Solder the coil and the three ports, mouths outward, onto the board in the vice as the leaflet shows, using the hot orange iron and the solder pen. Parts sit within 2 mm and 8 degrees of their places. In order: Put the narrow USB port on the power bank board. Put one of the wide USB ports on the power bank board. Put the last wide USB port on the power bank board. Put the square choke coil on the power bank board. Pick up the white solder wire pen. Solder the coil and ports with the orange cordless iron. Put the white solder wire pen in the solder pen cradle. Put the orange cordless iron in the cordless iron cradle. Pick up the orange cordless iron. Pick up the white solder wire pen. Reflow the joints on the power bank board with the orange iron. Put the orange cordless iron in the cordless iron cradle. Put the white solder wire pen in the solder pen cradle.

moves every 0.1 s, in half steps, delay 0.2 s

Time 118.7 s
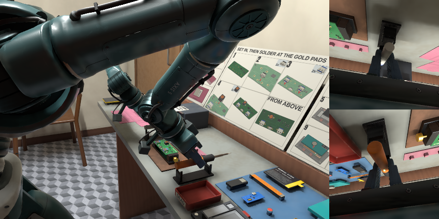C518 R524587400554580527456499590017e523491337 L497587461556579526458499591014e434520509

R500506500e504512495 L502506501
R499512502e508522493 L502512501
R499514502e509526492 L500514500
R500512500e507526491 L500512500
R500512500e506524492 L500512500
R500508500e505520491 L500510500
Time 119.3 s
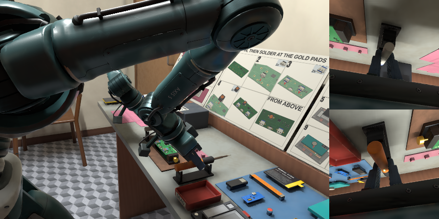C518 R524589400554580527456499590017e525495337 L497589461555579527458499591014e434521509

R500504500 L500506500
hold
hold
R500492500e501500493 L498486499
R498480496499498502500e499498479 L497468498498498503500
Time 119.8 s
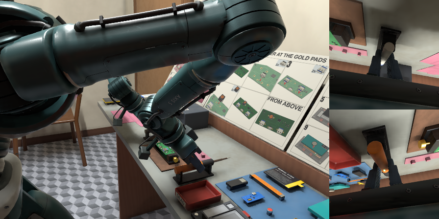C518 R524590400553580527456499590017e526499335 L497591461556579527458499591014e434522509

R490470487494488505500e495488461 L492454491486492515500
R480466477487480510500e490482447 L486452482472484529500
R470466470482470514500e486484436 L484454472462480539500
R463470466477464517500e486490433 L483458467457478543500
R461472472474462520500e488496443 L486462466456478544500
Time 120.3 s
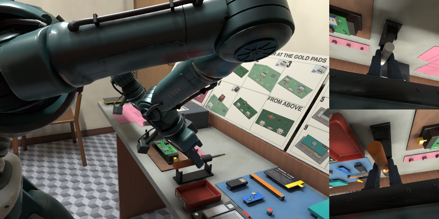C518 R522585397548583527449502586017e525497327 L495582459545587521452504588014e433516510

R460472479474460520500e489486466 L491464465454478546500
R459472491474458520500e490474497 L497464465454476546500
R459472504472460519500e496468522 L501468463456476544500
R457472517472460519500e499466547 L505472461454478546500
R454474530475462519500 L509476459456478544500
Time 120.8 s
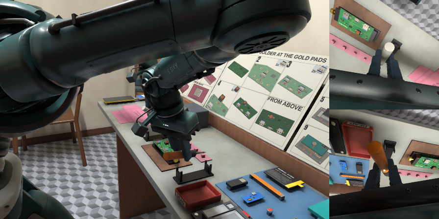C518 R512577391525595519422508561017e521493315 L492572450506599487431514571014e435511509

R450474545475462519500 L516478454456476544500
R448478554475464519500 L518482451456478544500
R453482554479468517500 L521486450458480541500
R460488548485474513500 L522490452462480536500
R477502530491484508500 L515502464474486528500
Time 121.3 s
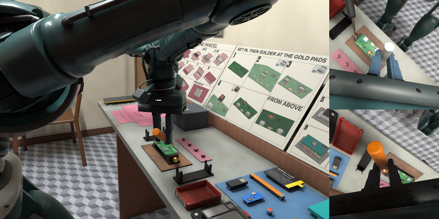C518 R499570399504600500404504528017e522487334 L496565438475580446414507550014e444519504

R489514514 L509514479485492516500
R498514503500498500500 L505514491494496505500
hold
hold
hold
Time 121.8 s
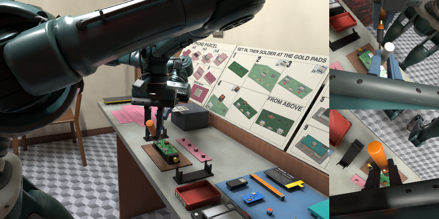C518 R493570407498600492401499515017e522489346 L499566430467560427408497540014e449527499

R501504508e497498510 L502502501
R503510515e497500518
R503510515 L499502502
R503506510
R501504506 L500502500
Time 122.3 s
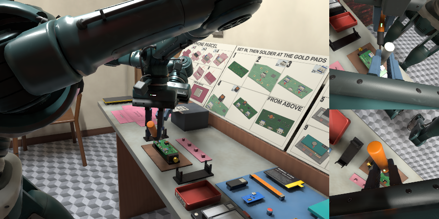C518 R493572409498600492401500515017e521489348 L500567430467560427408498539014e449527499

R499504504
R500502503
hold
hold
L498508499
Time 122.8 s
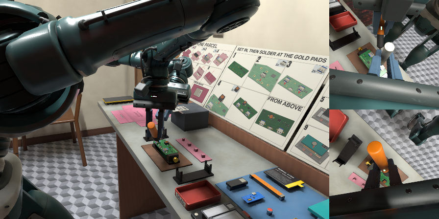C518 R494573410498600492401500515017e521490349 L500567430467560427408498539014e449527499

L498516496
hold
L500504500
hold
hold
L500492500
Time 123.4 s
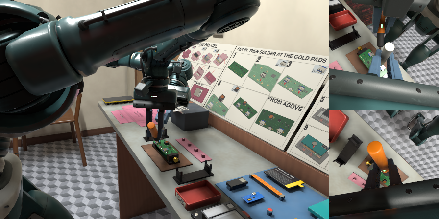C518 R494573410498600492401499515017e521490349 L499569430467560427408498539014e449528499

L500484500
L500486500
hold
hold
hold
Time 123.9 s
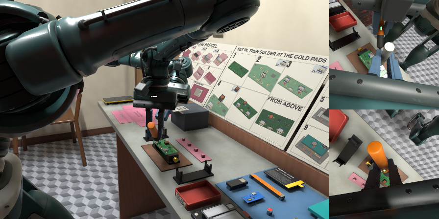C518 R494573410498600492401500515017e521490349 L499567430467560427408498539014e449527499

R499492489 L500498500
R496484482500504500500 L500496503500502500500
R485482491500518500500 L500494503500504503500
R471488508499536502500 L500496503500508503500
R463492522499550502500 L501496506499510504500
R461494528500558503500e485482532 L501496506499510504500
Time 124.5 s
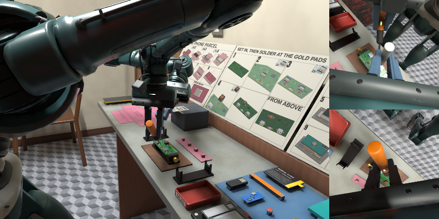C518 R492570407498600492402499520017e521488347 L499566430466560427409497541014e449527499

R460494532500560503500 L502498504499514504500
R462494536499560504500 L502498504498516506500
R464496540499562504500 L504498505499518507500e528492474
R469496544499562502500 L502498507498518509500
R473496548499562502500 L502498507498520509500
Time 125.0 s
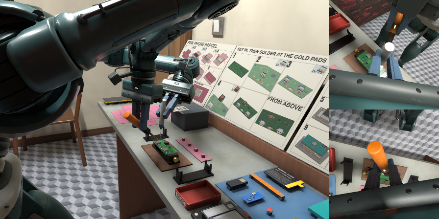C518 R482569415492599494425498566017e518485356 L500565431455557431414494551014e454527494

R478498548500560503500 L502502507499520507500
R482500549500560503500e477488536 L502502507499518507500
R486500547499558502500 L502502504498516506500
R492500547499554502500 L502502504498514506500
R495502542500550503500 L502502504499512504500
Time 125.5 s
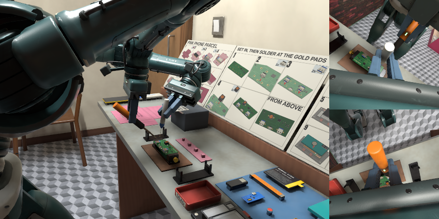C518 R475568427488599498473498596017e512482367 L500565433440552440425488565014e462527486

R499502537502544501500 L500502503499510504500
R500500533500538500500 L500504503500508503500e512492484
R502500527500530500500 L500506503500506503500
R502500520500522500500 Le509490492
R500500510502512501500 L500502500500502500500
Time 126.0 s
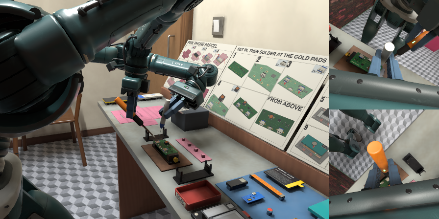C518 R473569438487599503518499598017e507481374 L501566434431549446433486573014e466527480

hold
hold
R504506498500500500500 L501502498
R505512496
R506514495
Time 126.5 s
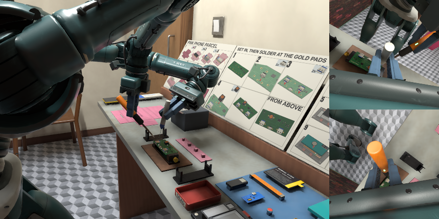C518 R473569441487599505528499596017e506481375 L501566434430549448435486574014e467526479

R508510496
R507506498 L500500500499500502500
R504504498 L500502500
hold
hold
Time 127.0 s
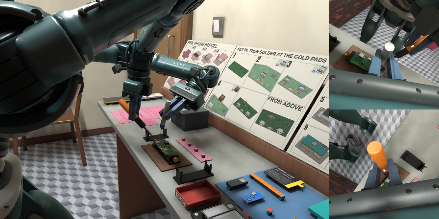C518 R475572440487599505528499596017e507483375 L501567434430548447435486574014e467526479

hold
hold
R501500498
Re496494502
hold
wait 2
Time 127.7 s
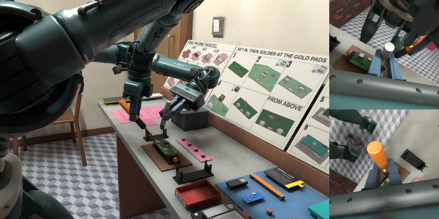C518 R476572440487599505528499596017e507482375 L501567434430548447435486574014e467526478

R500498500499502502500 L497508498
L494514498
R500500500500500500500
hold
hold
